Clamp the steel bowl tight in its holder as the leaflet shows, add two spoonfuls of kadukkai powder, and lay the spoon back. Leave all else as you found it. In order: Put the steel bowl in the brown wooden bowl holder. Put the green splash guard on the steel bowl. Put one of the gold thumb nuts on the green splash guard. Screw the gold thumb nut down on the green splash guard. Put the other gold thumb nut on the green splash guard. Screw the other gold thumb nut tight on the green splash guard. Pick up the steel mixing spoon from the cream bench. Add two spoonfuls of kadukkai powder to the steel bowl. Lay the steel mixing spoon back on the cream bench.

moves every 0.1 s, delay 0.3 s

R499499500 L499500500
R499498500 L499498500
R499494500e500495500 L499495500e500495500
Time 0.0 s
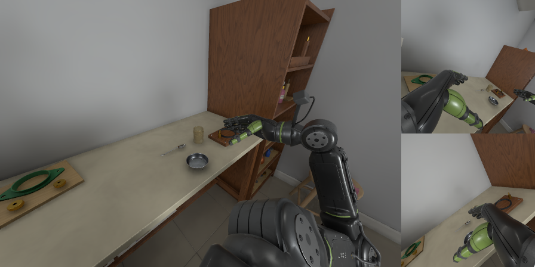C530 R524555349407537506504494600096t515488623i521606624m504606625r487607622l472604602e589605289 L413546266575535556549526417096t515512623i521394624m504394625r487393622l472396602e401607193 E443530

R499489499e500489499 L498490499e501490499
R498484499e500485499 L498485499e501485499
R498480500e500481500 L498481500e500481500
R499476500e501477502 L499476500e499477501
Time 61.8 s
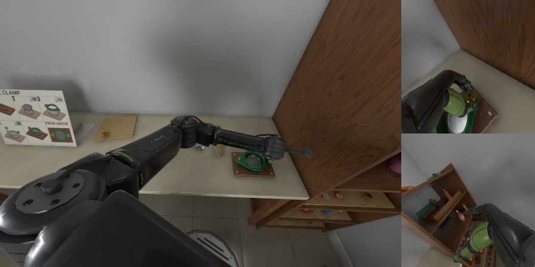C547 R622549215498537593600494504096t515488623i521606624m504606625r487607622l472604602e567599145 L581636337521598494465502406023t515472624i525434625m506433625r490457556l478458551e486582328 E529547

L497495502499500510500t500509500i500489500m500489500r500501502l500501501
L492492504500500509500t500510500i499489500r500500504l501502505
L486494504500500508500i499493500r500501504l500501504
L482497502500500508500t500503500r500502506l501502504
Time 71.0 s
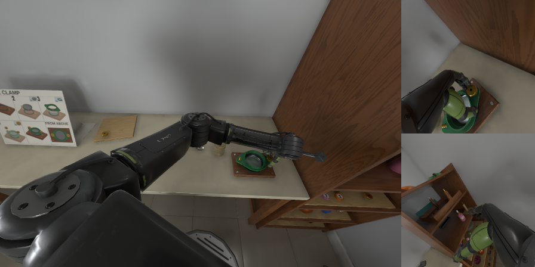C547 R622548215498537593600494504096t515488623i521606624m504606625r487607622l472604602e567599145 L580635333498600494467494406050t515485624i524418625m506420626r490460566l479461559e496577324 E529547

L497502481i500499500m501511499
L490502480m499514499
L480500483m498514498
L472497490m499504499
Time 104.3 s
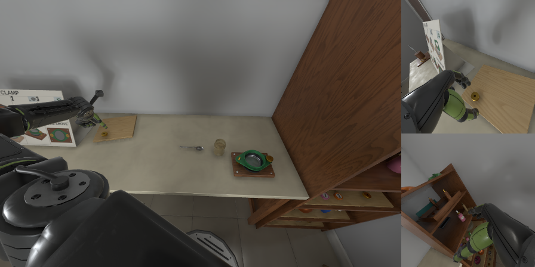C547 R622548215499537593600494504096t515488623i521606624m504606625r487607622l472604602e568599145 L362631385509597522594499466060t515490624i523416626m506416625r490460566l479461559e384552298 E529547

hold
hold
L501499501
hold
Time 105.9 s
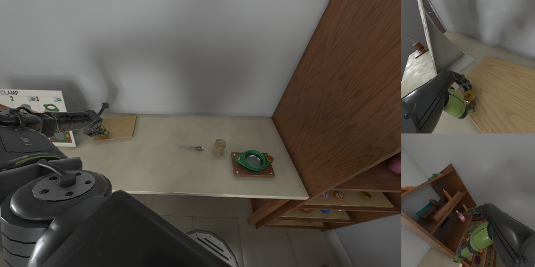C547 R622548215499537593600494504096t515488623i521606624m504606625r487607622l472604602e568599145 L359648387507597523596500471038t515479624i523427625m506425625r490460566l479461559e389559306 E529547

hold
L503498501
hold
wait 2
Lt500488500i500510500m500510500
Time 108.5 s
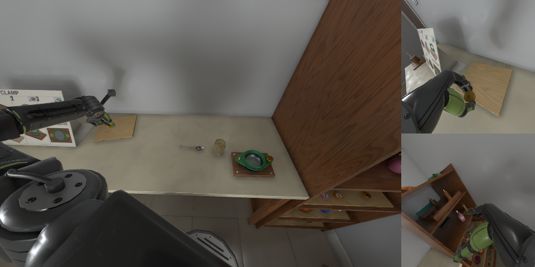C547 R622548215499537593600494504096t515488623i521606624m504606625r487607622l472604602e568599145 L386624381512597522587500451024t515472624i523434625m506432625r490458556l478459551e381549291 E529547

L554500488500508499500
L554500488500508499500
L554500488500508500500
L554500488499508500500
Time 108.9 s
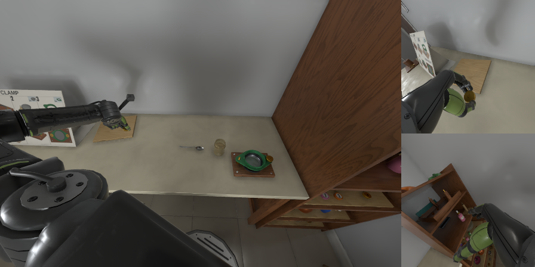C547 R622548215499537593600494504096t515488623i521606624m504606625r487607622l472604602e568599145 L411624374514597520580500440024t515472624i523434625m505432625r490458556l478458551e381549293 E529547

L554500487499508500500
L554500487500508500500
L553500488500508499500
L553499488500508499500
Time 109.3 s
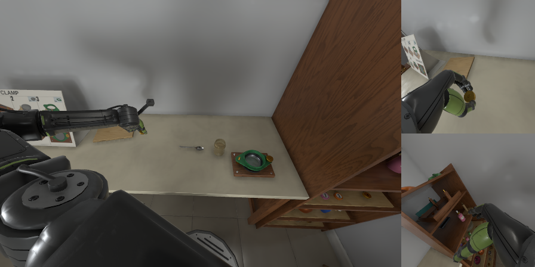C547 R622548215499537593600494504096t515488623i521606624m504606625r487607622l472604602e568599145 L434624368516597518573500431023t516472624i524434625m505432625r490458556l478458551e385553301 E529547

L553499487499508500500e522514529
L554500487499508500500e527514531
L554499488500508500500e531515531
L553500487500508500500e536515530
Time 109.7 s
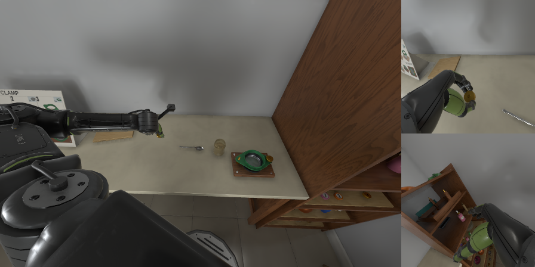C547 R622548215499537593600494504096t515488623i521606624m504606625r487607622l472604602e568599145 L457624362519597516564500423023t516472624i524434625m505432625r490458556l478458551e393560312 E529547

L553500487500508500500t500482495r499499500
L553500487500508500500
L553500487500508500500
L553499487500508499500
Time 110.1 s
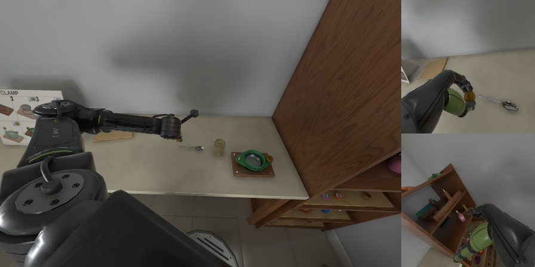C547 R622549215499537593600494504096t515488623i521606624m504606625r487607622l472604602e567599145 L479624356520597513554500416023t515472624i524434625m505432625r490458556l478458551e408566325 E529547

L553499487499508499500e547510518
L552500487500508500500e549506516
L552499487500508500500
L552499487500508500500
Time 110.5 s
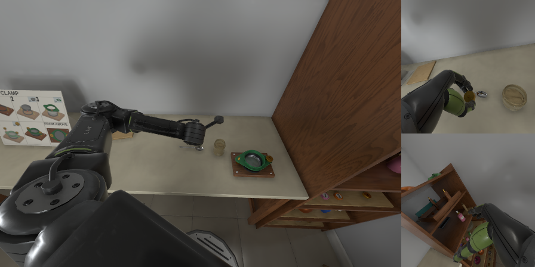C547 R622549215499537593600494504096t515488623i521606624m504606625r487607622l472604602e567599145 L502624350522597510544500410024t515472624i523435625m505432625r490457556l478458551e427572334 E529547

L552499487500508500500
L551500487500508499500e546503502
L550502487500508499500
L544505489500508500500
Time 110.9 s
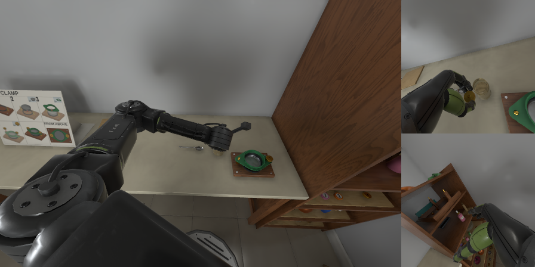C547 R622549215499537593600494504096t515488623i521606624m504606625r487607622l472604602e567599145 L525624344522597508533500406024t515472624i523435625m505432625r490457556l478458551e449576338 E529547

L533508491500506500500
L520507495500504499500
L508504498
hold
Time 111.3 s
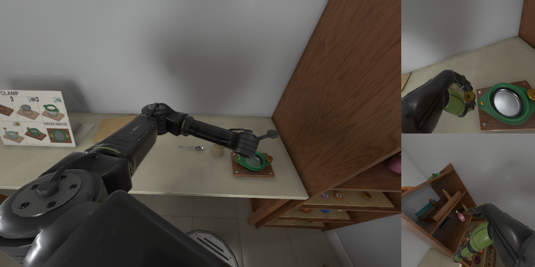C547 R622549215498537593600494504096t515488623i521606624m504606625r487607622l472604602e567599145 L542626340523597505523500403024t515472624i523435625m505432625r490457556l478458551e462577337 E529547

hold
hold
hold
hold
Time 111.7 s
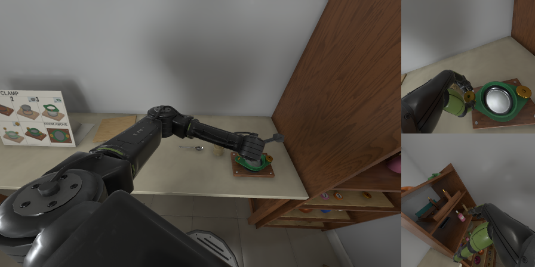C547 R622549215498537593600494504096t515488623i521606624m504606625r487607622l472604602e567599145 L546628339524597505521500402024t515472624i523435625m505432625r490457556l478458551e467578336 E529547

L497499500
hold
L498500500
hold
hold
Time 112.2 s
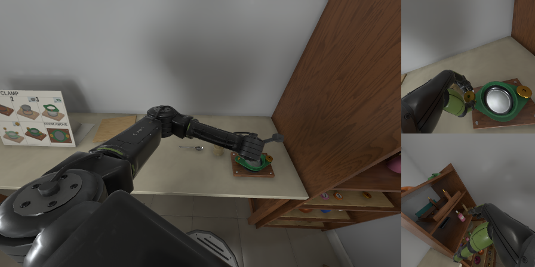C547 R622549215498537593600494504096t515488623i521606624m504606625r487607622l472604602e567599145 L545628339524597505521500402024t515472624i523435625m505432625r490457556l478458551e466578336 E529547

L499503500501500501500
L499507499
L500510499501500501500
L500509500e504501499
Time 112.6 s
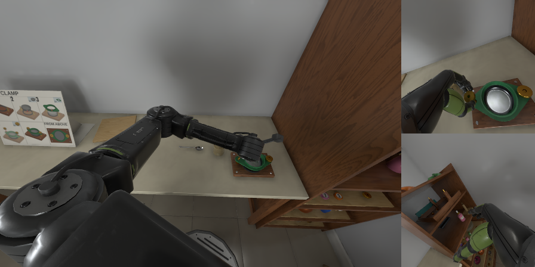C547 R622549215498537593600494504096t515488623i521606624m504606625r487607622l472604602e567599145 L545629339524597505521500402024t515472624i523435625m505432625r490457556l478458551e467579336 E529547

L499506500
L499504501
L499504501
L499505500
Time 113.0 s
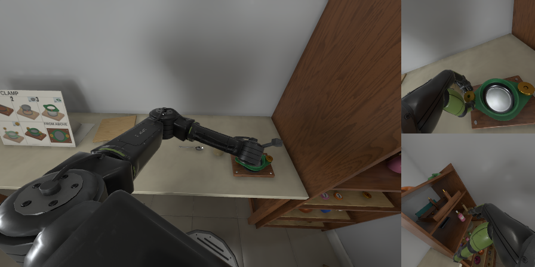C547 R622549215498537593600494504096t515488623i521606624m504606625r487607622l472604602e567599145 L546633338522597506521502402024t515472624i523435625m505432625r490457556l478458551e468580335 E529547

L499506500
L499507500
L499505500t502481494
L498504500
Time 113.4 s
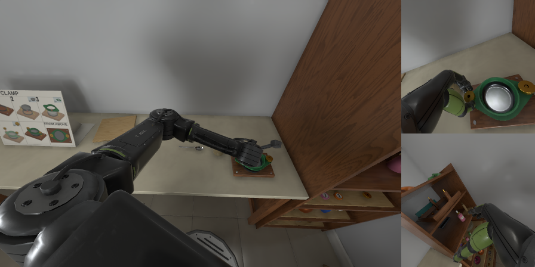C547 R622549215498537593600494504096t515488623i521606624m504606625r487607622l472604602e567599145 L546635339523597506521501402024t515472624i523435625m505432625r490457556l478458551e468581335 E529547

hold
L498503500
hold
hold
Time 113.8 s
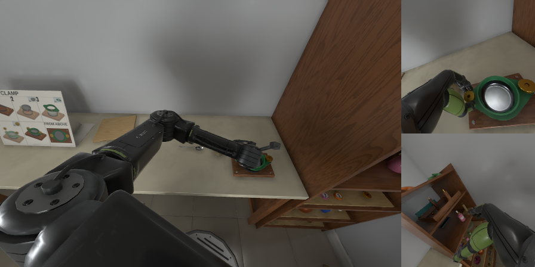C547 R622549215498537593600494504096t515488623i521606624m504606625r487607622l472604602e567599146 L546636339523597507521502402023t515472624i524435625m506433625r490457556l478458551e468582335 E529547

L498503500500507501500
L498502501500515501500
L498502501500519500500
L498502501500519500500e482491505
L498502501500519500500
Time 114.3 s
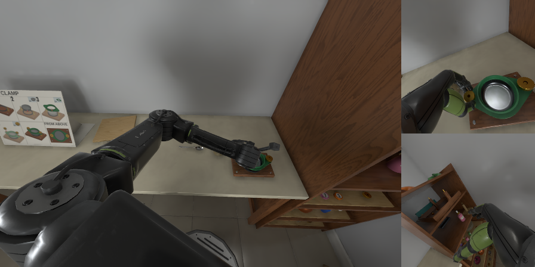C547 R622549215498537593600494504096t515488623i521606624m504606625r487607622l472604602e567599146 L546636339523597505511502401023t516472624i524435625m505433625r490457556l478458551e465581336 E529547

L499502501499519500500t498482494m501510496
L499502501499519500500
L499501501500518500500
L499501501500512500500
